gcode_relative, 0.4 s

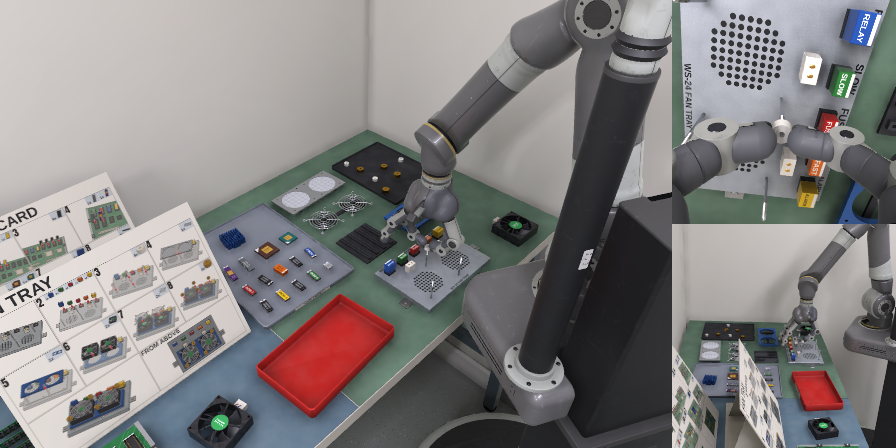R 351 152 76, 1 1 -100, 81 58 2, 6, tips 0 -17 158, 30 95 176, 0 13 160, -30 97 176. Base. Camera -482 576 885, 75 -19 -63, -27 -96 -3

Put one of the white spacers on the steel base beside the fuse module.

G91 G1 X0.1 Y0.0 Z-4.0 A0.0 B0.0 C0.0 S0.0
